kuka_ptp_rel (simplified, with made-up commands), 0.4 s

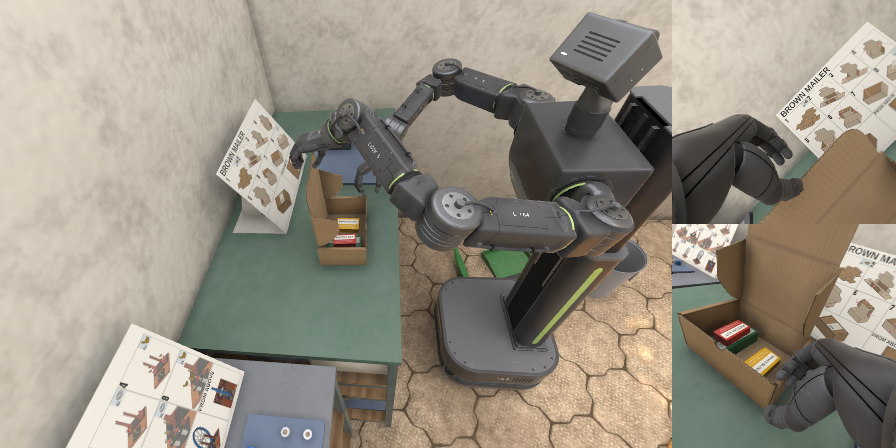R joints 90 55 -99 113 70 -40 61, 523 -114 97, -10 41 -91, 97 24 0, 30, tips 12 18 104, 18 61 105, 3 60 105, -11 61 102, -23 63 92. L joints 104 15 -82 71 59 -70 52, 676 5 310, 26 -4 -97, -95 14 -26, 24, tips 12 -21 104, 18 -57 105, 4 -58 105, -11 -58 102, -23 -60 92. Torso joints 663. Base. Camera 486 679 844, 14 -65 -75, -99 -9 -10

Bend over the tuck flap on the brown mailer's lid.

R: PTP_REL {A1 -1.48, A2 -0.29, A3 -0.26, A4 -0.68, A5 -1.40, A6 1.07, A7 0.21}
L: PTP_REL {A1 -4.06, A2 1.17, A3 -1.37, A4 2.87, A5 -3.91, A6 2.26, A7 2.95}
L: GRIP(10.6)
L: SET_thumb({thumb_x 0.5, thumb_y -5.6, thumb_z -1.1})
L: SET_index({index_x 0.0, index_y 4.2, index_z -0.4})
L: SET_middle({middle_x 0.0, middle_y 2.0, middle_z -0.9})
L: SET_ring({ring_x 0.0, ring_y 1.0, ring_z 0.0})
L: SET_little({little_x 0.0, little_y 2.7, little_z 0.0})
